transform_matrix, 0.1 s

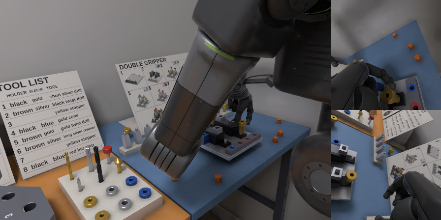R 536 -137 152, 0 0 -100, 25 97 0, 21, tips 15 22 124, 15 73 125, 6 44 74, -10 40 66, -22 39 60. L 343 -88 98, 1 0 -100, -53 85 -1, 5, tips 1 -33 125, 31 -61 125, 7 -44 70, -10 -42 62, -22 -41 56. Base. Camera -187 456 425, 84 -42 -36, -46 -88 -4
right matrix: -0.968 0.251 -0.002 0.536 0.251 0.968 -0.003 -0.137 0.001 -0.003 -1.000 0.152; gripper: 0.021; thumb: 0.015 0.022 0.124; index: 0.015 0.073 0.125; middle: 0.006 0.044 0.074; ring: -0.010 0.040 0.066; little: -0.022 0.039 0.060
left matrix: -0.849 -0.528 0.014 0.343 -0.528 0.849 0.001 -0.088 -0.013 -0.006 -1.000 0.098; gripper: 0.005; thumb: 0.001 -0.033 0.125; index: 0.031 -0.061 0.125; middle: 0.007 -0.044 0.070; ring: -0.010 -0.042 0.062; little: -0.022 -0.041 0.056
base: 0.000 0.000 0.000

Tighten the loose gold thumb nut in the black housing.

right matrix: -0.968 0.251 -0.002 0.536 0.251 0.968 -0.004 -0.137 0.001 -0.004 -1.000 0.151; index: 0.015 0.072 0.125; little: -0.021 0.039 0.060
left matrix: -0.850 -0.527 0.015 0.343 -0.527 0.850 0.000 -0.089 -0.013 -0.007 -1.000 0.098; gripper: 0.012; thumb: 0.004 -0.028 0.125; index: 0.028 -0.067 0.126; ring: -0.010 -0.042 0.063; little: -0.021 -0.041 0.056
